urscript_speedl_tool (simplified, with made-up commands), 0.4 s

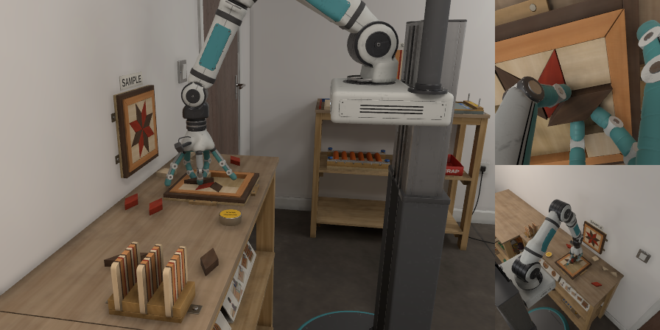R -148 425 1234, 2 100 -1, -20 2 98, 33, tips 0 -25 147, 94 -31 142, 14 19 147, -14 19 147, -101 -33 139. Base. Camera 465, 0 30 95, 100 0 0

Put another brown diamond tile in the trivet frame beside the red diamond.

speedl(in_tool([0.000, 0.000, 0.000, 0.00, 0.00, 0.00]), a=5)
rq_move(203)
set_thumb([0.000, -0.017, 0.006])
set_index([-0.002, 0.000, -0.001])
set_middle([0.009, 0.014, 0.005])
set_ring([-0.007, 0.014, 0.006])
set_little([0.000, 0.000, 0.000])
set_base([0.000, 0.000, 0.000])
